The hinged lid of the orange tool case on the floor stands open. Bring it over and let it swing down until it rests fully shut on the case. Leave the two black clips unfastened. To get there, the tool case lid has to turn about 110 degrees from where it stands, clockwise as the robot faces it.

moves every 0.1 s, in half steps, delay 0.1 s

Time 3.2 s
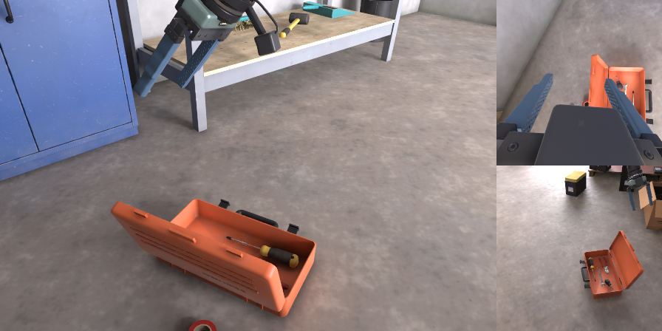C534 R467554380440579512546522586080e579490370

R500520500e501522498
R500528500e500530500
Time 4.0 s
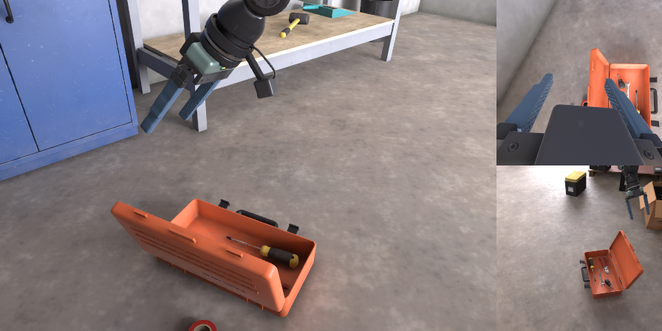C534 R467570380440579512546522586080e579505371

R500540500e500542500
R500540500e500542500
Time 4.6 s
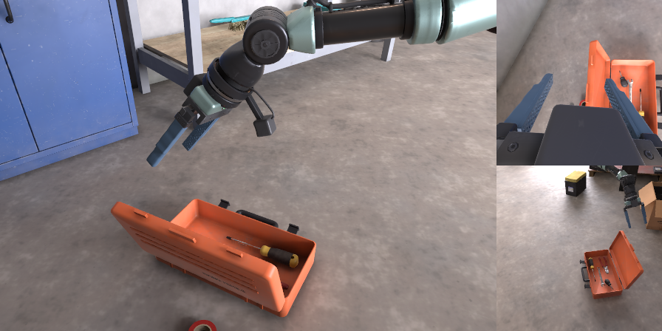C534 R467584380440579512546521586080e579519371

R500544500e500544500
R500544500e500544500
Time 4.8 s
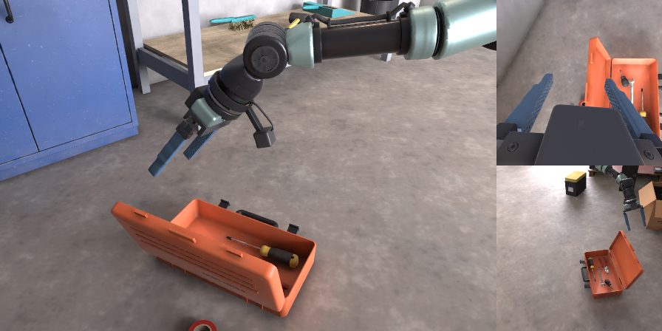C534 R467589380440579512546522586080e579524371

R500544500e500544500
R500542500e500542500
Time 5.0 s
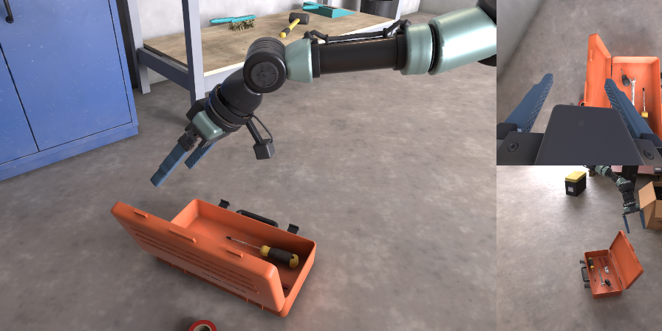C534 R467594380440579512546522586080e579529371

R500542500e500542500
R500542500e500542500
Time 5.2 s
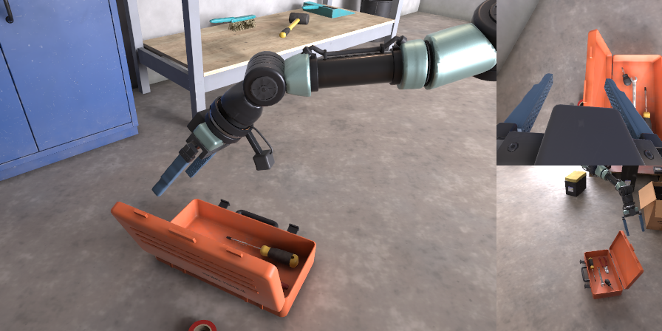C534 R467598380440579512546521586080e579534371

R500542500e500542500
R500544500e500542500
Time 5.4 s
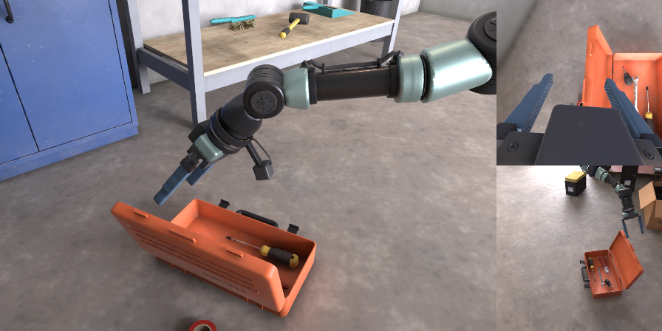C534 R467603380440579512546522586080e579539371

R500542500e500542500
R500540500e500542500
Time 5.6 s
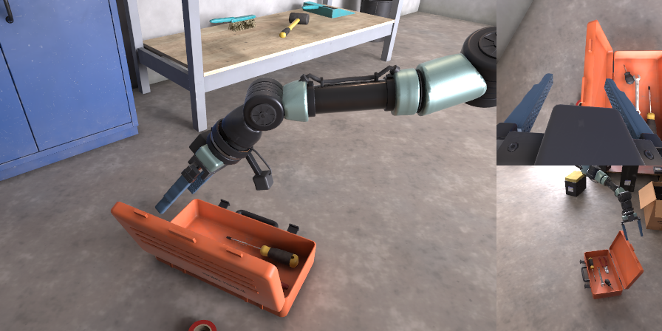C534 R467608380440579512546521586080e579543371

R500540500e500542500
R500540500e501542498
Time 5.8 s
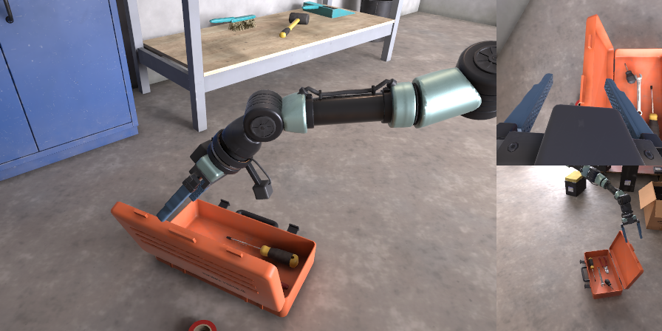C534 R467613380440579512546522586080e579548371

R500536500e501540496
R500530500e502536494
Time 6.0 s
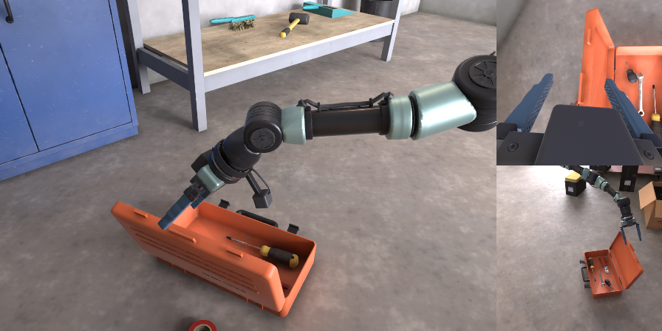C534 R467617380440579512546522586080e579553371

R500522500e501526496
R500512500e500514500
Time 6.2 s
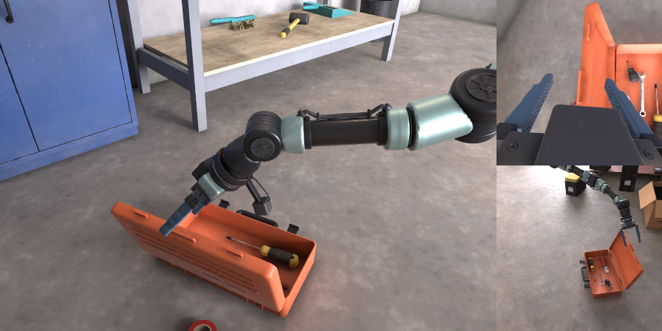C534 R467621380440579512546522586080e579557370

hold
hold
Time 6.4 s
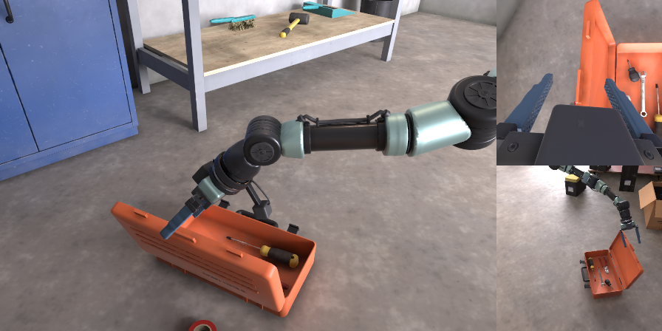C534 R467622380440579512546522586080e579559370

hold
R500522500500500500482
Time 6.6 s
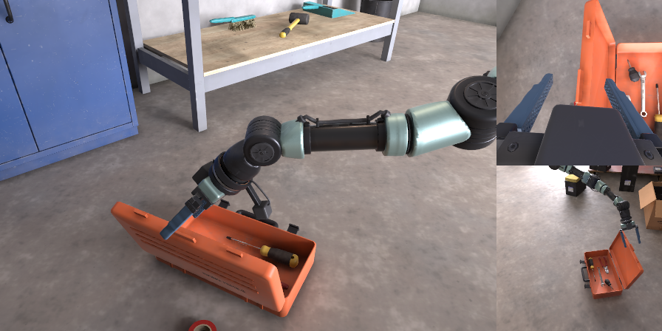C534 R467622380440579512546522586080e579559370

R501540502500500500465
R502540507
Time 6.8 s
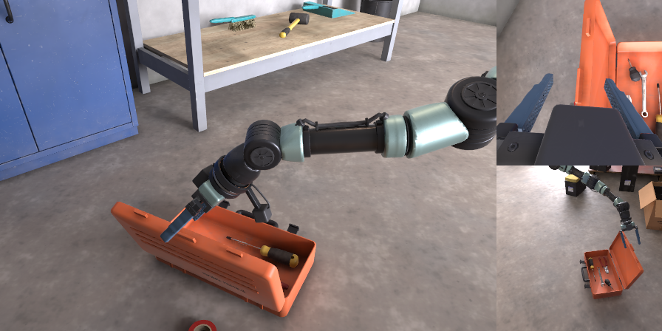C534 R467625380440579512546521586072e579559371

R506528510498500501476
R513514522496500501500
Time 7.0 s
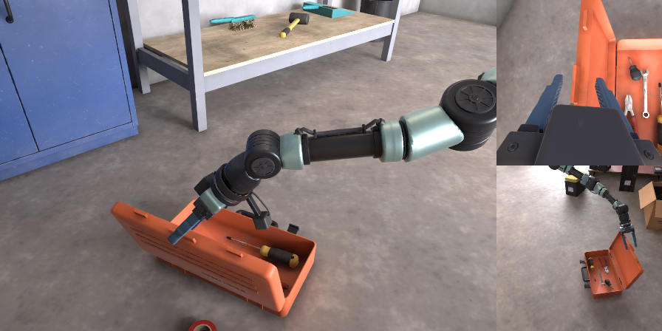C534 R467629381440579512546522586043e579561373

R521500537496498501500
R532492557494500500500
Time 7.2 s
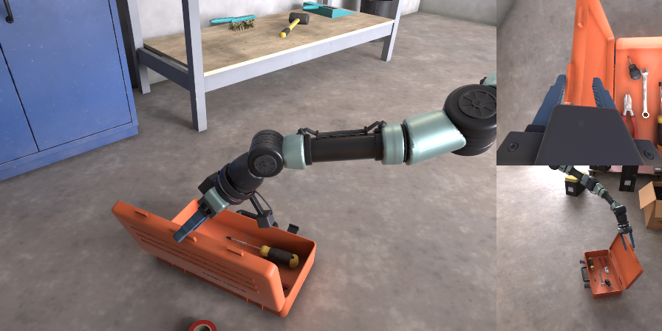C534 R469629384439579510546524586041e580563372

R540494573490500499500e519508478
R545502585489500501500e513512489
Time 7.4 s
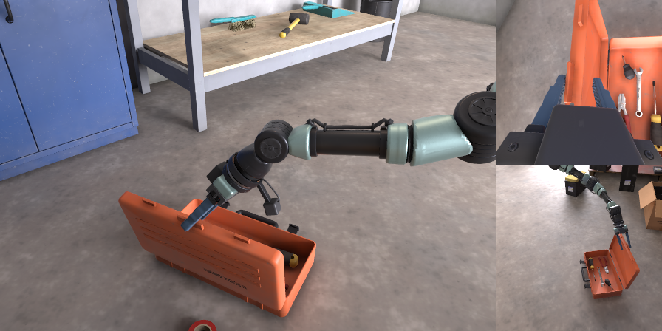C534 R473628390439579507545527585041e583564369

R548512588489500501500
R548524588490498499500
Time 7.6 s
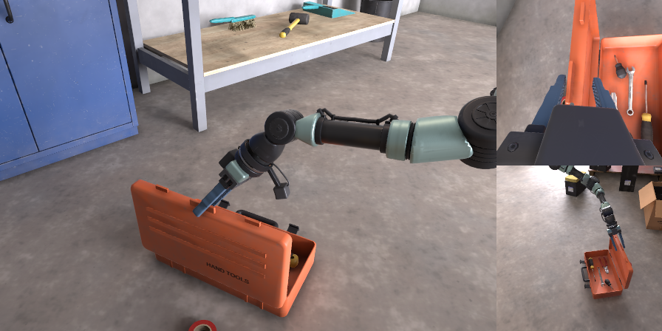C534 R477628400438578503545532584041e585565367

R547532586489498501503
R544542581487500501500
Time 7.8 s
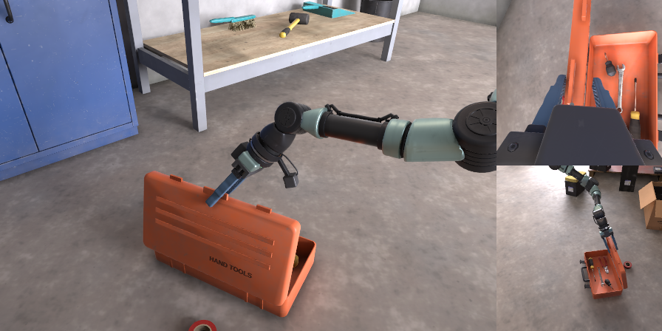C534 R483631409438578500544535583040e585568369

R539550575487500503503e494526544
R538558571487498503500e494526550
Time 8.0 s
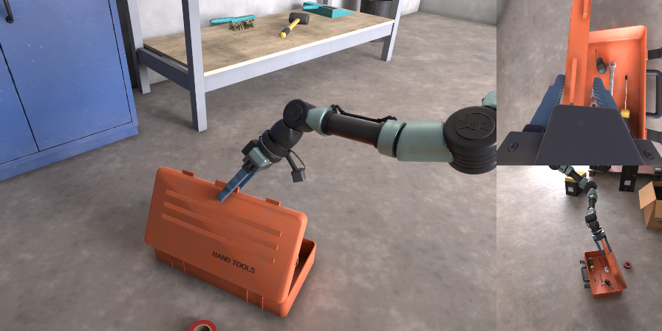C534 R487636418437578496544540581047e585572373

R536562566487498503505e495530557
R533568561487498503500e497530563
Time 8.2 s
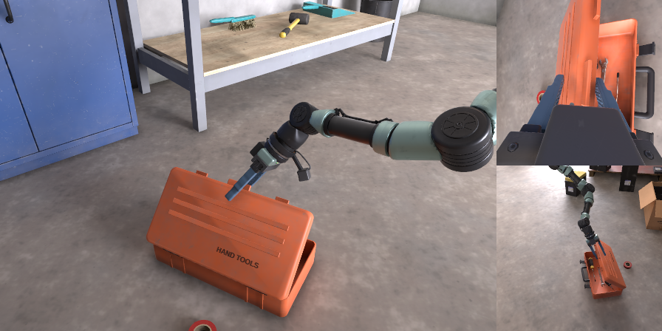C534 R492642426437577491542544579052e584574378

R531572554487498503506e497528570
R525570544487498503500e499522570
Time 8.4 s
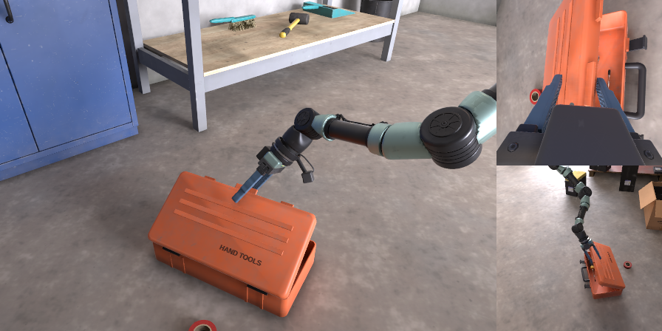C534 R495650432436576487541549577057e584578386

R520568534489498503506e502518569
R514560525491498502500e503514563
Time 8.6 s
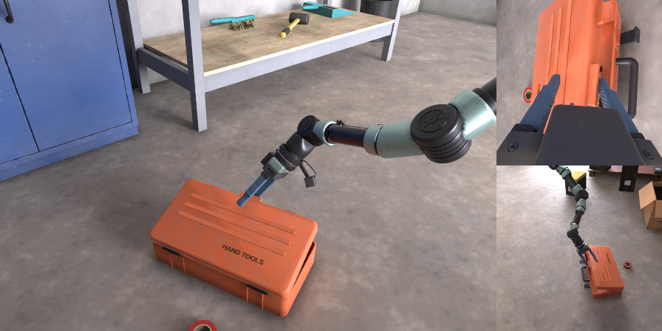C534 R498658437435574482540553575063e584581394

R508552515491498502503e503510555
R503538505e503506542
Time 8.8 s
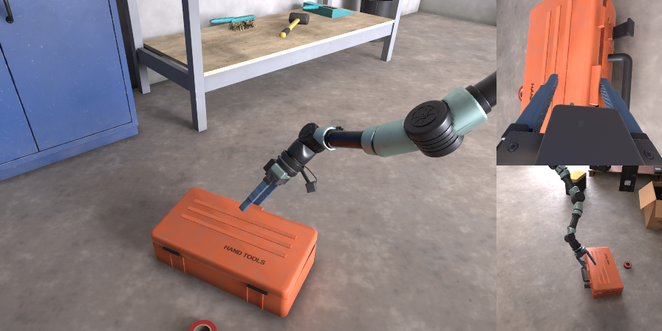C534 R499665439435573479539556573067e584582401

R500526500498500501500e503504526
R500512500
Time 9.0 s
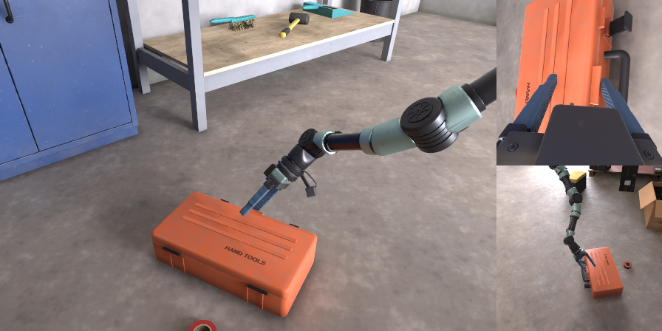C534 R499668439434572478538557572067e584583406

R502506501
hold
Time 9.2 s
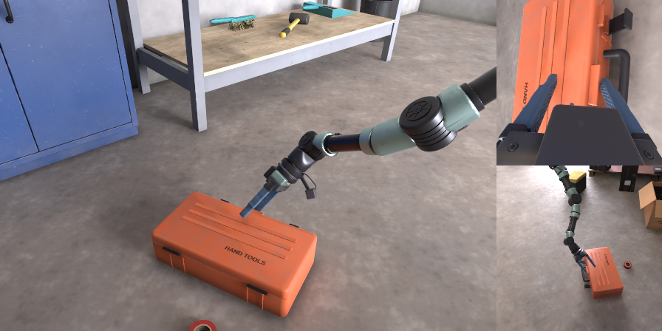C534 R499670440434572478538558572067e585583408

hold
R509494511501500498513
R523484521
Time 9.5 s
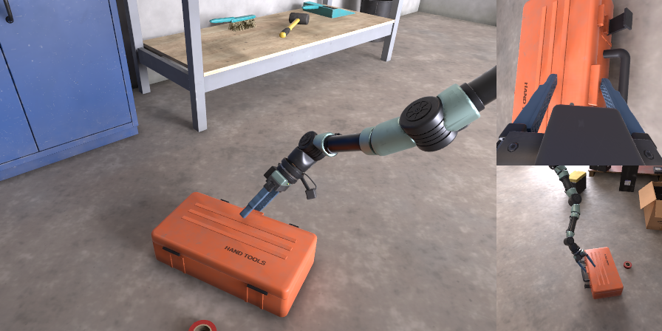C534 R499670440434572478538557572067e585583408

R539466525
R551446527
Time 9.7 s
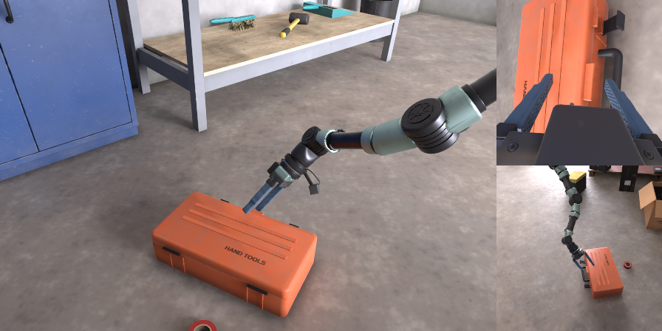C534 R503667443435573478539557572080e585584406

R556428524
R557418520
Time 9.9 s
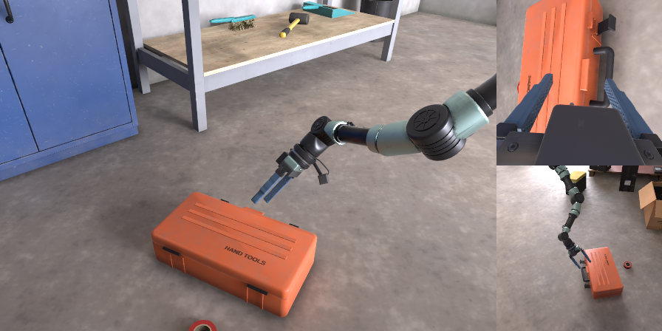C534 R509660446435573478539557572080e586584401

R550424516e498494470
R538438513e494490484
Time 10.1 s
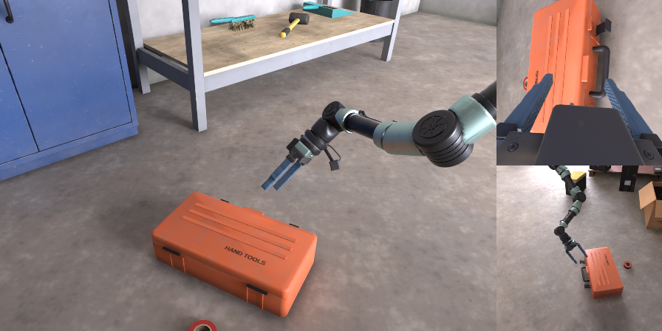C534 R515651448435573478539557573080e587585396

R519464505
R506488502
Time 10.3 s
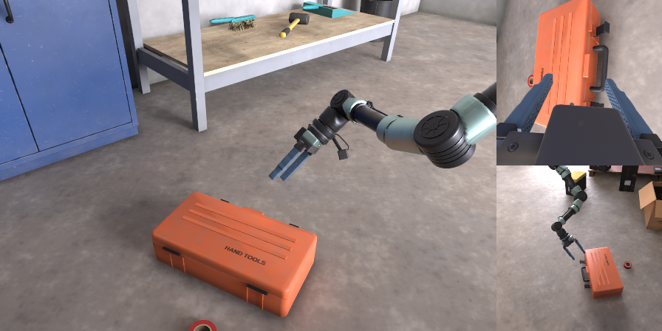C534 R519645449435573478539557572080e586584394

hold
hold
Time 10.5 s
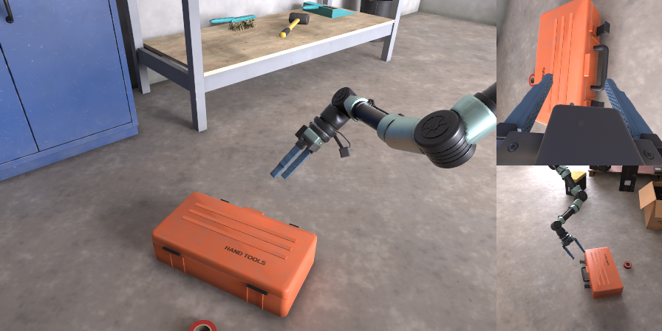C534 R519644449435573478539557572080e586583394

hold
hold
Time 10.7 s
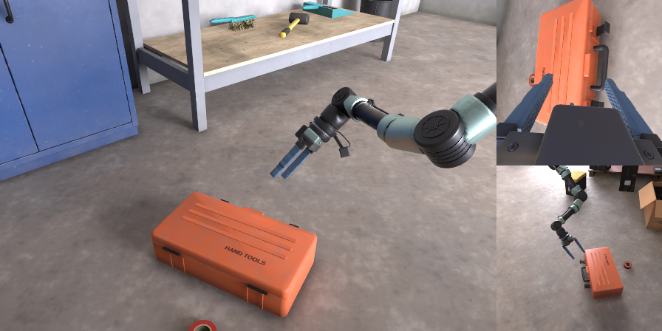C534 R519644449435573478539557572080e586583394

hold
hold
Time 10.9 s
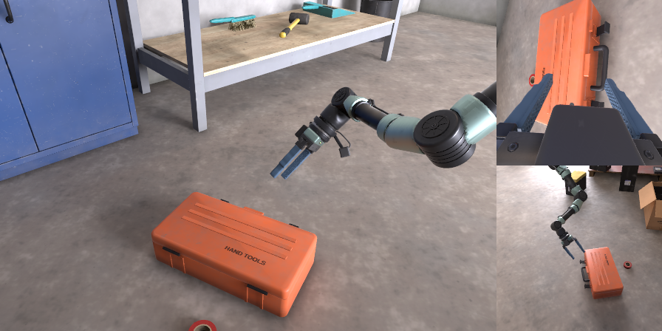C534 R519644449435573478539557572080e586583394

hold
hold
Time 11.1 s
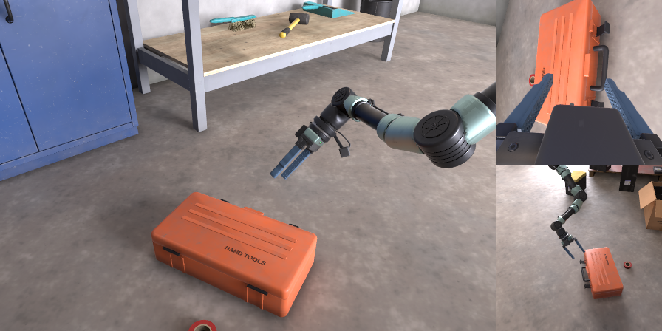C534 R519644449435573478539557572080e586583394

done
